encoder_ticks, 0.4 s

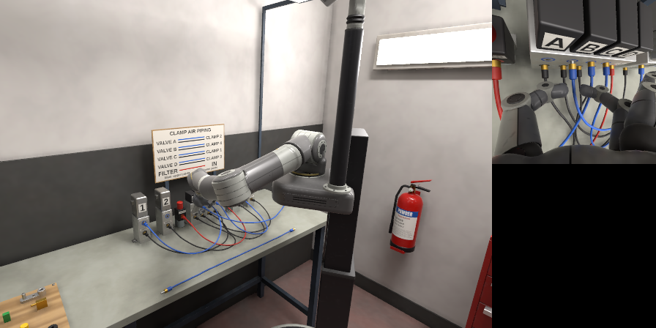R joints -65 101 -71 115 76 50 65, 556 -123 102, 17 -60 -78, -56 -71 42, 18, tips 0 -22 158, 30 123 159, 0 19 160, -30 125 157. Torso joints 989. Base. Camera -35 1106 720, 29 -92 -27, -95 -30 2
1307,3192,1236,3357,2908,2620,2783,18,0,-22,158,30,123,159,0,19,160,-30,125,157,989,0,0,2048

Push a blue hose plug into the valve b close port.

1321,3180,1252,3352,2915,2591,2786,18,0,-22,158,30,126,157,0,19,161,-30,125,157,990,0,0,2048
